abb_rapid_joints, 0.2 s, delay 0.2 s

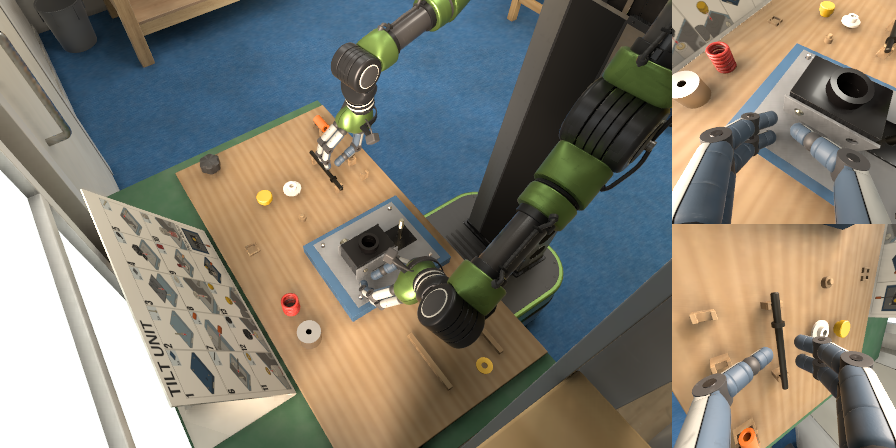R joints -9 -11 93 1 -89 9, 440 -174 67, 55 0 -84, 84 0 55, 22, tips 0 -20 146, 12 19 147, -12 19 147. L joints 10 20 42 46 -98 -9, 537 127 62, 34 -62 -70, -89 -47 -2, 14, tips 0 16 145, 12 -15 147, -12 -15 147. Torso joints 807. Base. Camera 793 457 886, -27 -49 -83, -85 53 -4
T_ROB_R: MoveAbsJ [-9.1,-10.7,93.3,0.8,-89.5,9.1], vmax, fine, tool0;
T_ROB_R: g_MoveTo 22.4;
T_ROB_R: Set_thumb [0.0,-20.3,145.5];
T_ROB_R: Set_index [11.5,19.3,146.8];
T_ROB_R: Set_middle [-11.5,19.2,146.5];
T_ROB_L: MoveAbsJ [10.1,20.2,42.4,45.9,-97.9,-8.6], vmax, fine, tool0;
T_ROB_L: g_MoveTo 13.7;
T_ROB_L: Set_thumb [0.0,15.6,145.4];
T_ROB_L: Set_index [11.5,-15.2,146.8];
T_ROB_L: Set_middle [-11.5,-15.2,146.7];
Set_torso [806.5];
Set_base [0.0,0.0,0.0];

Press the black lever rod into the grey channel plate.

T_ROB_R: MoveAbsJ [-8.6,-7.8,86.6,1.1,-85.9,8.4], vmax, fine, tool0;
T_ROB_R: g_MoveTo 23.1;
T_ROB_R: Set_thumb [0.0,-20.4,145.6];
T_ROB_R: Set_index [11.5,19.6,146.9];
T_ROB_R: Set_middle [-11.5,19.5,146.7];
T_ROB_L: MoveAbsJ [10.0,21.6,38.6,45.6,-96.6,-9.5], vmax, fine, tool0;
T_ROB_L: g_MoveTo 24.8;
T_ROB_L: Set_thumb [0.0,15.8,145.5];
T_ROB_L: Set_index [11.5,-15.1,146.8];
T_ROB_L: Set_middle [-11.5,-36.8,151.8];
Set_torso [805.7];
